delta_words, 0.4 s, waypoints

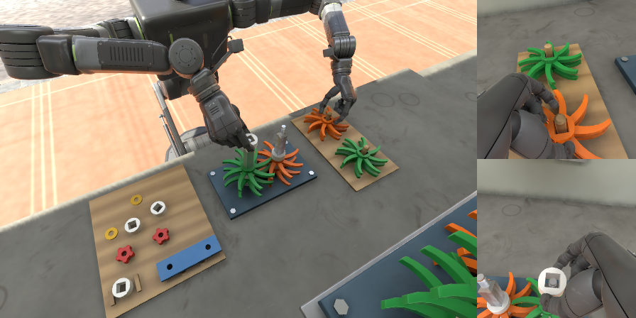R 18 432 379, 49 87 10, 19 1 -98, 21, tips 16 22 124, 15 71 125, 7 45 63, -10 43 56, -22 41 51. L 308 574 612, -41 86 -30, -60 -1 80, 33, tips 15 -14 124, 15 -80 125, 7 -43 74, -10 -40 66, -21 -39 59. Base. Camera 626, -1 80 60, 100 1 0

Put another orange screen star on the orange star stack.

R down 50 cw 1 close 15t502520495i502480495m500499500r500500500l500500500 L down 10 ccw 1 close 12t500494500i500505500m500499499r500500499l500500500 B500500500
